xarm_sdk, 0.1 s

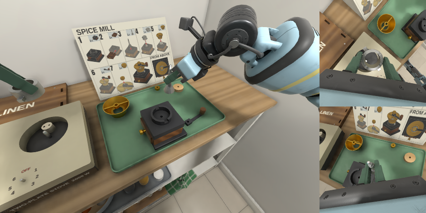R 557 -47 181, 37 54 -75, 83 -56 1, 11. L 466 309 237, 27 -20 -94, -59 -81 1, 55. Base. Head -2 46. Camera 206 -3 418, 69 -2 -72, -4 -100 0
right.set_servo_cartesian([556.6, -46.6, 180.7, 179.3, -41.0, 56.6])
right.set_gripper_position(86)
left.set_servo_cartesian([466.1, 309.1, 236.7, 179.4, -19.6, -35.7])
left.set_gripper_position(429)
base.move(0.0, 0.0, 0.0)
head.move(-2.0, 46.1)

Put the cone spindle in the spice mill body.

right.set_servo_cartesian([514.9, -29.7, 180.0, 179.7, -40.9, 56.4])
right.set_gripper_position(0)
left.set_servo_cartesian([465.8, 309.1, 237.5, 179.4, -19.6, -35.7])
left.set_gripper_position(352)
base.move(0.0, -0.1, 0.0)
head.move(-2.0, 46.0)
